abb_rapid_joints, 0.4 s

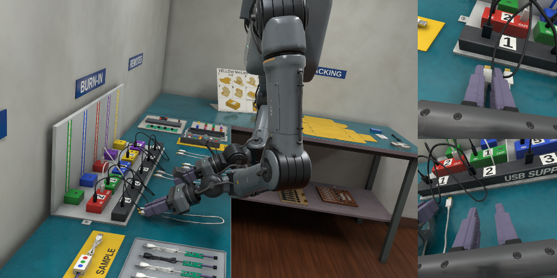R joints -18 24 -74 98 63 -12 -159, 240 -59 60, 85 15 -50, 11 -99 -10, 27. L joints -13 18 -68 86 64 -15 -156, 302 101 21, 86 5 -50, 7 -100 1, 15. Torso joints 589. Base. Camera 148 1174 605, 1 -95 -30, -99 -5 14
T_ROB_R: MoveAbsJ [-17.8,24.1,-74.4,97.6,62.6,-11.5,-159.3], vmax, fine, tool0;
T_ROB_R: g_MoveTo 26.7;
T_ROB_L: MoveAbsJ [-13.4,18.3,-67.8,86.1,64.4,-15.4,-155.9], vmax, fine, tool0;
T_ROB_L: g_MoveTo 14.7;
Set_torso [588.7];
Set_base [0.0,0.0,0.0];

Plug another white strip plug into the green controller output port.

T_ROB_R: MoveAbsJ [-16.5,7.8,-75.4,82.5,65.1,-9.6,-165.6], vmax, fine, tool0;
T_ROB_L: MoveAbsJ [-15.8,36.4,-68.6,97.9,58.1,-13.5,-151.0], vmax, fine, tool0;
T_ROB_L: g_MoveTo 0.0;
Set_base [0.0,0.1,0.0];
